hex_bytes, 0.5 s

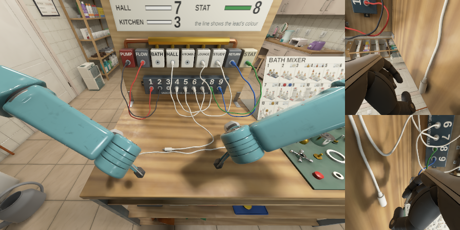R 266 367 274, 69 72 10, -11 -3 99, 13, tips 17 26 107, 17 66 108, 6 43 74. L -243 367 227, -71 71 -2, 5 3 -100, 12, tips 18 -28 106, 17 -66 107, 6 -43 74. Base. Head 0 41. Camera 412, 0 66 75, 100 0 0

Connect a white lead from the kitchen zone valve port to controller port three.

8217F88278127DE80ADFE7FD8078078038027FC8017FB7FF82B80582E7DF7E57D0DFB800800800800800800800800800800800800800800
